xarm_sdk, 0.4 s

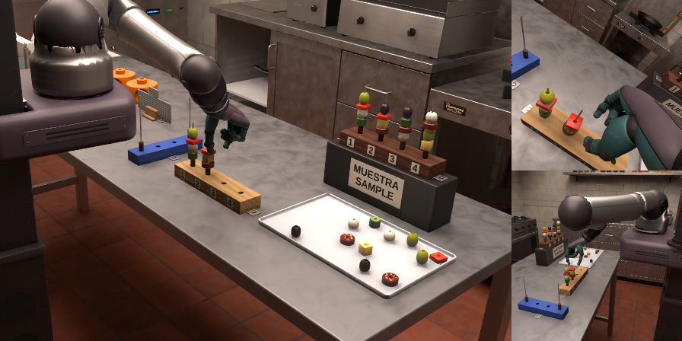R 402 49 113, -5 20 -98, 97 23 0, 21, tips 15 22 124, 16 72 126, 6 44 74, -10 41 66, -22 39 59. Base. Camera -319 -1090 657, 54 74 -41, 82 -57 5
arm.set_servo_cartesian([401.6, 48.6, 112.7, 179.9, -12.0, 103.1])
arm.set_gripper_position(183)
arm.move_thumb(15.1, 22.0, 124.3)
arm.move_index(15.5, 71.7, 125.6)
arm.move_middle(6.4, 43.6, 74.1)
arm.move_ring(-10.2, 40.5, 65.5)
arm.move_little(-21.9, 39.1, 59.4)
base.move(0.0, 0.0, 0.0)

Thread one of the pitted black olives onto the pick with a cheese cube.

arm.set_servo_cartesian([417.1, -61.6, 117.1, 180.1, -11.9, 99.0])
arm.set_gripper_position(136)
arm.move_thumb(15.2, 24.0, 124.7)
arm.move_index(15.6, 70.1, 125.6)
arm.move_middle(6.3, 43.5, 73.9)
arm.move_ring(-10.1, 40.6, 66.1)
arm.move_little(-21.3, 39.2, 59.9)
base.move(-0.1, 0.1, 0.0)
